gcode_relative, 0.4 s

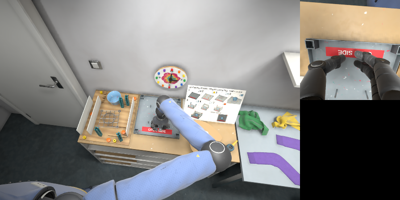R 654 -510 73, -1 0 -100, 1 100 0, 24, tips 0 -24 176, 15 22 178, -15 23 178. Base. Camera 131 -499 1312, 52 6 -85, 11 -99 0

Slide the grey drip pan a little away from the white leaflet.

G91 G1 X-10.7 Y1.3 Z-39.0 A0.0 B0.0 C0.0 S24.1
